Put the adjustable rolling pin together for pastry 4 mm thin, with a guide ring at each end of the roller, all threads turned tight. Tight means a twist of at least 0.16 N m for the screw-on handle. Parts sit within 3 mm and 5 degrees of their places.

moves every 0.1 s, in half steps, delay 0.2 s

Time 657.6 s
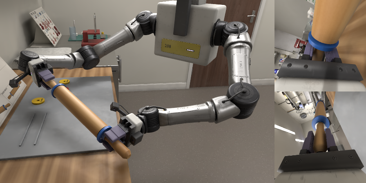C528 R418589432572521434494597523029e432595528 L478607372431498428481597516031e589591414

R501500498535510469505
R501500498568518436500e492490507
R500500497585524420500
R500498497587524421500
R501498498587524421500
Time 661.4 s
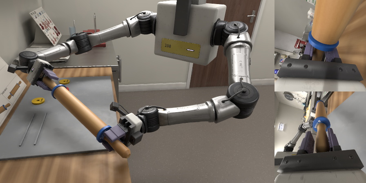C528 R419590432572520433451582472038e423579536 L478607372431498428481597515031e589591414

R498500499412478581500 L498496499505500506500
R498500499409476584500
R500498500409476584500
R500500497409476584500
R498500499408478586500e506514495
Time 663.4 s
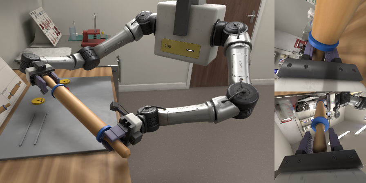C528 R419591433572518433566512574043e432597529 L478607373431498428480597516031e589591414

R498498499445486551500
R498500499478494521500
hold
hold
R498496499501500498494
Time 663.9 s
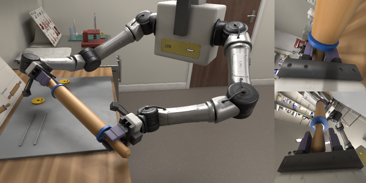C528 R419591433572519433537571560043e434598528 L478607373431498428480597516031e589591414

R500494497500500500482
hold
hold
hold
hold
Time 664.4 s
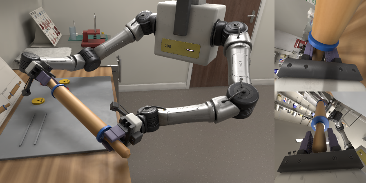C528 R419590432572519433537571560033e434598527 L478607372431498428480597516031e589591414

hold
R500498500505502494494
R500498500537510465500
R498500499569518434500
R498500499585522420500
R498500499589524415500e489488511
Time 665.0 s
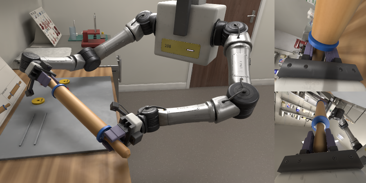C528 R419590433572519433550553568029e434598528 L478607373431498428481597516031e589591414

R500498500589524415500
R498498499590524413500
R498498499589524415500
R498498499590524413500
R498498499589524415500e489486511
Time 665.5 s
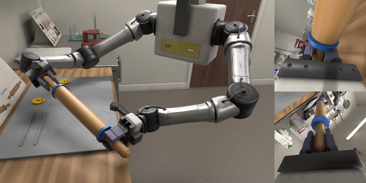C528 R419590432572519433566449556029e431595530 L478607373431498428481597516031e589591414

R500500500589524415500
R500500500590524413500
R500500500590524413500
R500498497590522413500e489482504
R498498499589522415500
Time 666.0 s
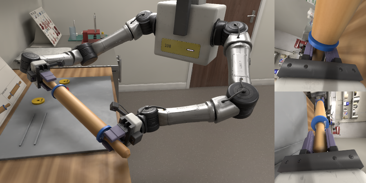C528 R419591433571519433515402489029e429592532 L478607373431498428481597516031e589591414

R498498499589524415500
R500498500590524413500
R500500500590524413500e488480509
R498500499589524415500
R498498499589524415500
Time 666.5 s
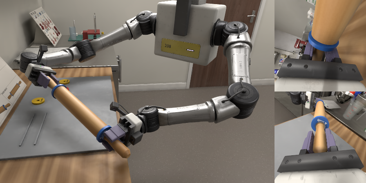C528 R419590432572519433441466427029e427588534 L478607372431498428481597516031e589591414

R498498499589524415500
R500498500589524415500
R498500499585522420511e491478505
R498500499556514447500
hold
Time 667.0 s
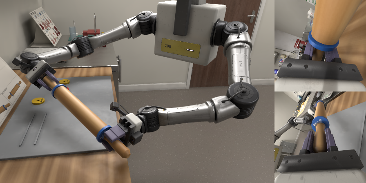C528 R419590432572519433441568456029e424584535 L478607373431498428481597516031e589591414

hold
hold
hold
hold
hold
R501498498464492533500
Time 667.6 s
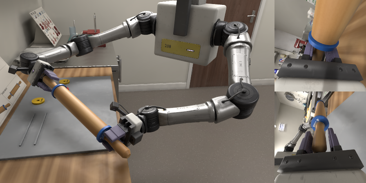C528 R419590432572519433452583471040e423582536 L478607372431498428480597516031e589591414

R501498498428482566500
R500500500412478584500
R498502499411476585500
R498500499408476586500e508514493
R500500497408476586500
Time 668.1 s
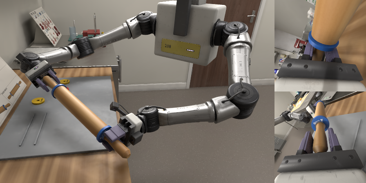C528 R419590432572519433431532435040e425585535 L478607372431498428480597516031e589591414

R498500499409476584500
R500500500409476584500
R500498500408478586500
R501498498410478587500e507512498
R500500497410476587500
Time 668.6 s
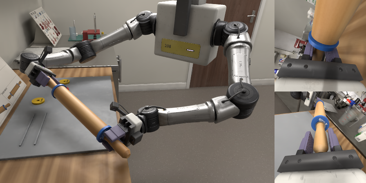C528 R419590432572518433462430440040e427589533 L478607372431498428480597516031e589591414

R498500499409476584500
R498500499409476584500
R500500500409476584500e508510493
R498498499410476587500
R498500499410478587500
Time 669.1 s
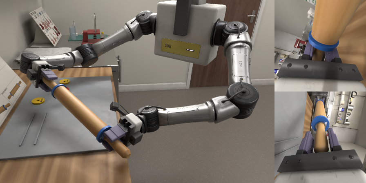C528 R419590432572518433536407513040e430593531 L478607372431498428480597516031e589591414

R500498497409478584500
R501500498409476584500
R500498500408476586500e506506492
R498500499410476587500
R497500500410478587500
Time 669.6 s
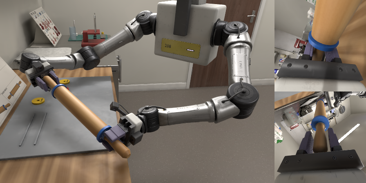C528 R419590432572518433569490571040e432596529 L478607372431498428480597516031e589591414

R498500499416478579485
R501500498445486551500
hold
hold
R498498499500500500500
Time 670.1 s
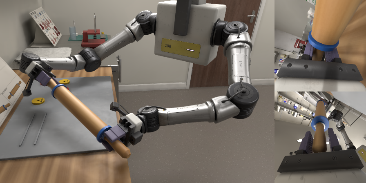C528 R419590432572519433538570560040e434598527 L478607372431498428480597516031e589591414

hold
R498498499505502494500
R500500500536510467500
R500500500568518436495e490492510
R498498499587522418500
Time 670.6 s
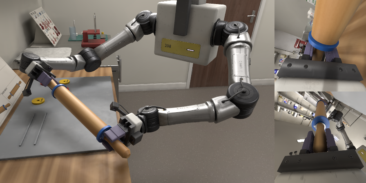C528 R419590432572519433541567562029e434598527 L478607372431498428481597516031e589591414

R498498499589524415500
R498498499589524415500
R500500500590524413500e489490511
R498500499590524413500
R498498499589524415500
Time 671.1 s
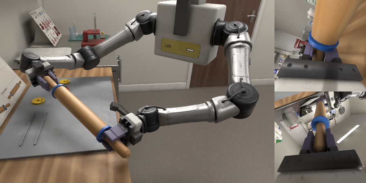C528 R419590432572519433569470566029e432596529 L478607372431498428481597516031e589591414

R498498499589524415500
R500498500589524415500e489486511
R500500500590524413500
R498498499590524413500
R498500499590522413500
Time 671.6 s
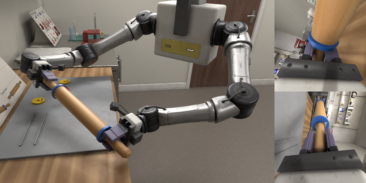C528 R419590432572519433523403497029e430593531 L478607372431498428481597516031e589591414

R498498499589522415500e488482509
R500500500589524415500
R500498500590524413500
R498498499590524413500
R498498499590524413500
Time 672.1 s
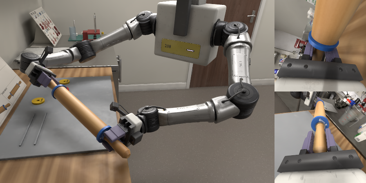C528 R419591432572519433451446432029e427589533 L478607372431498428481597516031e589591414

R498498499589524415500e489478507
R498500499589524415500
R498500499591524416500
R500500500585522420511
R500498500555514449500
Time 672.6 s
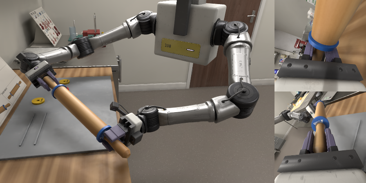C528 R419590432572518433435551444029e425584535 L478607373431498428481597516031e589591414

R500498500522506479500
R498500499
hold
hold
hold
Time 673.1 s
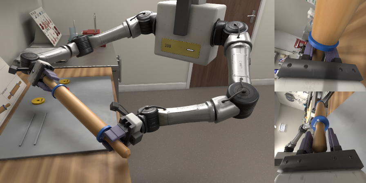C528 R419590432572518433452583472039e424583536 L478607372431498428480597516031e589591414

hold
R500498500466490534500
R500498500429482569500e503510500
R501500498409476584500
R500500497409476584500
R500500497409476584500
R498498499408478586500e508516496
